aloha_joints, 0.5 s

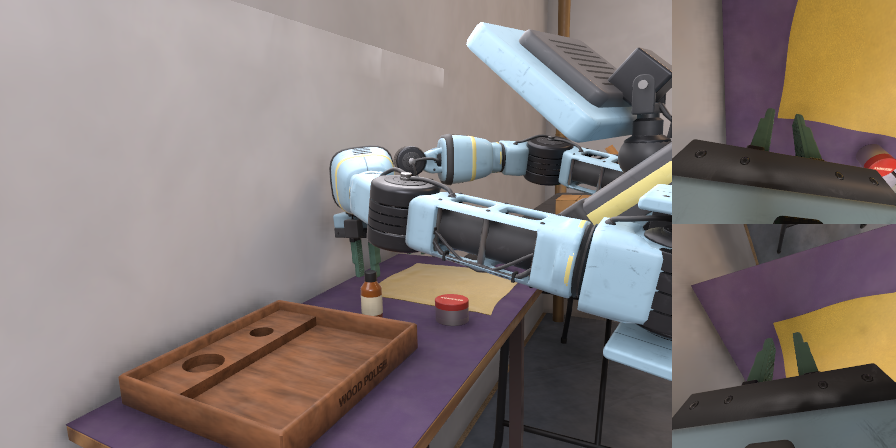R joints 144 20 -103 60 -72 94 -56, 656 -172 43, -6 -1 -100, -100 -7 6, 26. L joints 137 5 -89 52 99 -100 -38, 643 48 45, -6 0 -100, -100 -8 6, 26. Torso joints 220. Base. Camera 51 849 327, 63 -76 -18, -77 -63 -6
[2.397, 0.086, -1.548, 0.899, 1.724, -1.739, -0.667, 0.24, 2.507, 0.351, -1.791, 1.048, -1.259, 1.639, -0.972, 0.24, 0.220, 0.000, 0.000, 0.000]

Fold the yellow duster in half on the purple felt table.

[2.346, 0.082, -1.554, 0.917, 1.690, -1.689, -0.642, 0.24, 2.465, 0.348, -1.795, 1.058, -1.280, 1.591, -0.971, 0.24, 0.220, 0.000, 0.000, 0.000]
